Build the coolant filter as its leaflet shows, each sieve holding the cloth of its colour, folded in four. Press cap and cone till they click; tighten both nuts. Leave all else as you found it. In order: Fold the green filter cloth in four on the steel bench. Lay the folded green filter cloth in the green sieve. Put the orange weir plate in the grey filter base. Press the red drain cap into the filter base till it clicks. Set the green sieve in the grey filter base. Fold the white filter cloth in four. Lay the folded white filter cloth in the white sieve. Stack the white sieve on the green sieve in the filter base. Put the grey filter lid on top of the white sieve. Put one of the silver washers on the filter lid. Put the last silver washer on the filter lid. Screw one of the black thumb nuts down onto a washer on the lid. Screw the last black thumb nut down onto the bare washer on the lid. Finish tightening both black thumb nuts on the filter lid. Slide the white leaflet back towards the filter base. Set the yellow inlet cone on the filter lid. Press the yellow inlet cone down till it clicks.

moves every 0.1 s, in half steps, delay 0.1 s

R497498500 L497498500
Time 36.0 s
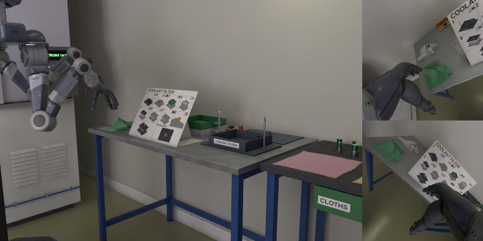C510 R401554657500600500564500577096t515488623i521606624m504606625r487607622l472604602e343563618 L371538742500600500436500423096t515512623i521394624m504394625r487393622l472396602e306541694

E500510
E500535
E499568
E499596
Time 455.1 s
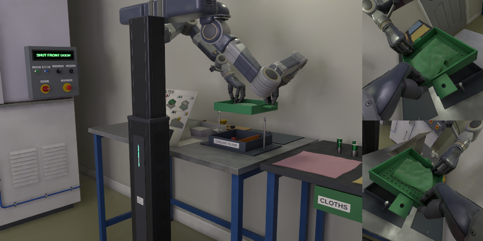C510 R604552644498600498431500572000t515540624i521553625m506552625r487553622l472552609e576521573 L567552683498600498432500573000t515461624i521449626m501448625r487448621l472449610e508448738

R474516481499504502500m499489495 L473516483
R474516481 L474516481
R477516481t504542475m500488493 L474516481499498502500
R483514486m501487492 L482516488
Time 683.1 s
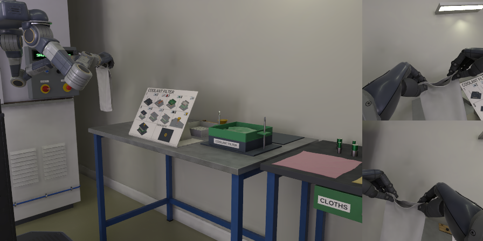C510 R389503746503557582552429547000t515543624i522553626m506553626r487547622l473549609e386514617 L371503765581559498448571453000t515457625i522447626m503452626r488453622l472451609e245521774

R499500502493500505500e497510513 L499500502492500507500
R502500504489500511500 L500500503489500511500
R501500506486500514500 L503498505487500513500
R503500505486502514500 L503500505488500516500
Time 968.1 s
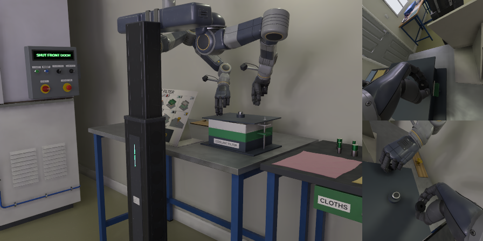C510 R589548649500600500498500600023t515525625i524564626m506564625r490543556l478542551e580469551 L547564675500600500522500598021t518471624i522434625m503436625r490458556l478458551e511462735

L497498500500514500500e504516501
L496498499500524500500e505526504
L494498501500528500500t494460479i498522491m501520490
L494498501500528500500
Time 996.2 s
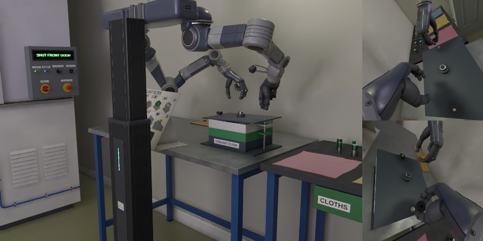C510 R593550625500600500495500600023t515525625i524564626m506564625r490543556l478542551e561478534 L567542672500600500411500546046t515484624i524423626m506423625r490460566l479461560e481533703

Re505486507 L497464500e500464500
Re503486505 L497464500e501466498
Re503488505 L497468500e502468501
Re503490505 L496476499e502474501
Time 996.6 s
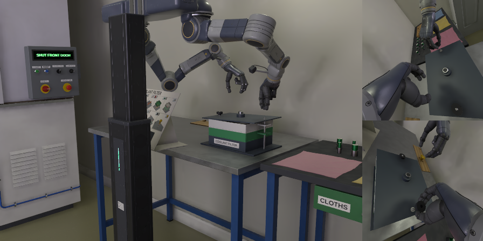C510 R593550625500600500495500600023t515525625i524564626m506564625r490543556l478542551e562474535 L567534673500600500411500546046t515484624i524423626m506423625r490460566l479461560e481523703

R497496500 L497484500e500484500
L497492500
hold
hold
hold
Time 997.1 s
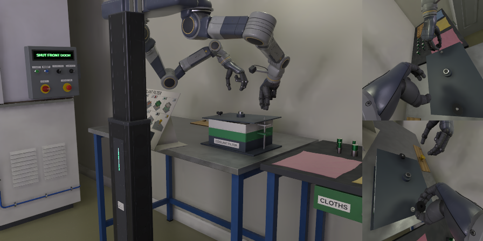C510 R593550625500600500495500600023t515525625i524564626m506564625r490543556l478542551e562473535 L567532673500600500411500546046t515484624i524423626m506423625r490460566l479461560e481521703

L496496499
L498494493500504497500
L501488483501512496500e509488512
L505482471501520493500e514476521
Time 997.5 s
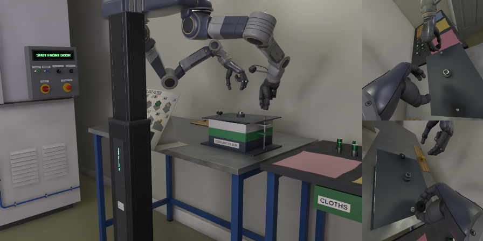C510 R593550625500600500495500600023t515525625i524564626m506564625r490543556l478542551e562473535 L567531671501600500412501548046t515484624i524423626m506423625r490460566l479461560e481521702

L505476461500526490500e516468528
L503474451500532490500e520460533
L496478446502538491500e523452538
L492482445501540493500e522444543
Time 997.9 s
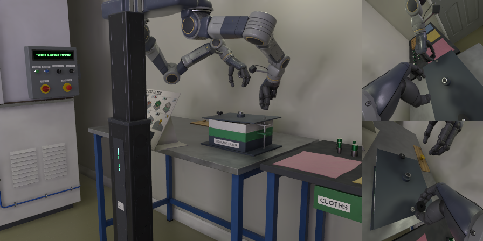C510 R593550625500600500495500600023t515525625i524564626m506564625r490543556l478542551e562473535 L569527662507600500425506566046t515484624i524423626m506423625r490460566l479461560e485515708

L485488450499540494500e520434546
L478496460500538497500e514426547
L474506475499532502500e510422546
L475514490498526503500e507418543
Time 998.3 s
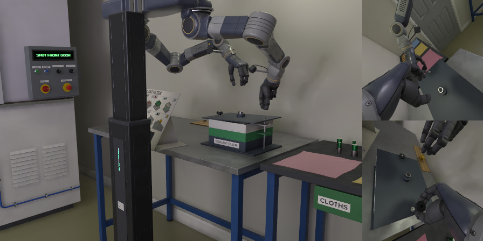C510 R593550625500600500495500600023t515525625i524564626m506564625r490543556l478542551e562473535 L566525652510599498448507585046t515484624i524423626m506423625r490460566l479461560e489500718

L477518507498518506500e504412541
L480520522498510509500e497412536
L483522538500502510500e496412528
L489520550501496508500e490422523
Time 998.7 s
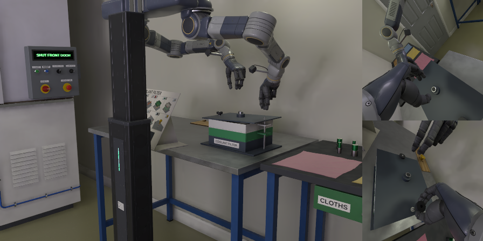C510 R593550625500600500495500600023t515525625i524564626m506564625r490543556l478542551e562473535 L562530654504600497457505590046t515484624i524423626m506423625r490460566l479461560e490481727

L494518556501492506500e490430515
L496514560502488504500e489436514
L498510557503486502500e488446509
L499506550502488501500e492456504
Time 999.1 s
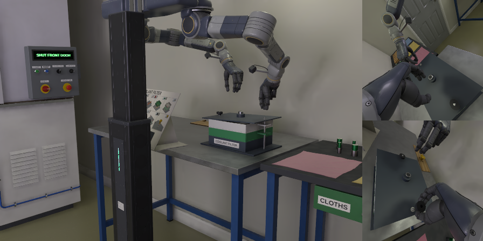C510 R593550625500600500495500600023t515525625i524564626m506564625r490543556l478542551e562473535 L561534667500600499451501587046t515484624i524423626m506423625r490460566l479461560e487465731

L499502537502492501500e493470502
L500500523503494500500e498480499
L498500509
L496500502
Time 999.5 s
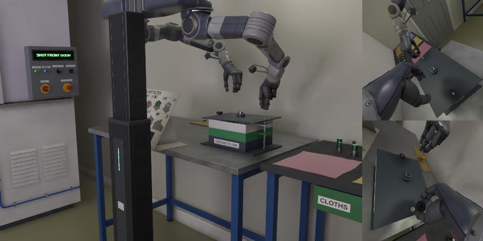C510 R593550625500600500495500600023t515525625i524564626m506564625r490543556l478542551e562473535 L562534674500600500446500584046t515484624i524423626m506423625r490460566l479461560e486457732

hold
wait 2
L497496498498500499500
L499494492497500498500
L504490482492500494500e504504498
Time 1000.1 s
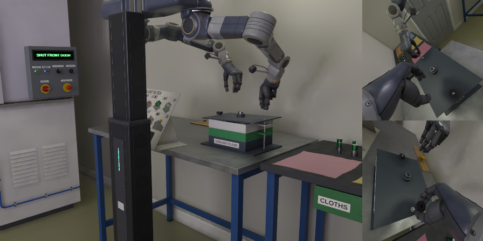C510 R593550625500600500495500600023t515525625i524564626m506564625r490543556l478542551e562473535 L562534674500600499446501584046t515484624i524423626m506423625r490460566l479461560e485457732

L508484473487502490500e504504498
L513480467483502486500e504506498
L518474464480498484500e499508502
L524468463478496480500e499508502
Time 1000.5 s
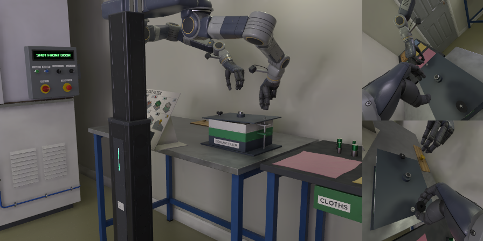C510 R593550625500600500495500600023t515525625i524564626m506564625r490543556l478542551e562473535 L565531667508599489447514584046t515484624i524423626m506423625r490460566l479461560e486457732

L528462464476494476500e499508502
L531460466476488476500e499508502
L535460474477484477500e499508502
L540462485480480477500e504508498
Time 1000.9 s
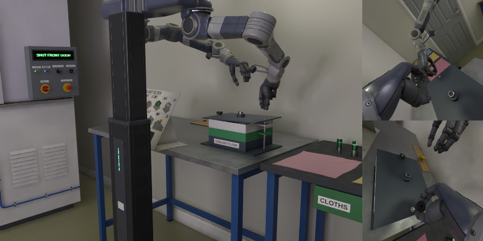C510 R593550625500600500495500600023t515525625i524564626m506564625r490543556l478542551e562473535 L573522659526593473446537575046t515484624i524423626m506423625r490460566l479461560e486458732

L541466496483474479500e499508502
L537476508487468485500e499508502
L532488520492466491500e499510502
L525502530497466498500e499514502
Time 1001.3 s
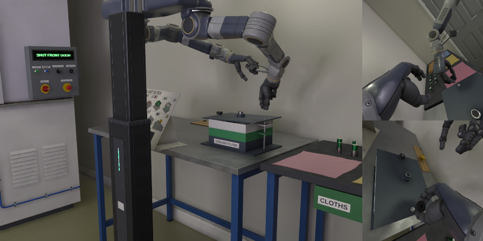C510 R593550625500600500495500600023t515525625i524564626m506564625r490543556l478542551e562473535 L583516659544585471437552558046t515484624i524423626m506423625r490460566l479461560e486459732

L517512536500466503500e501506498
Re500502500 L506526538505466509500e501508498
Re502502501 L493538535509470517500e503510500
Re503500502 L481546531509474525500e503510500
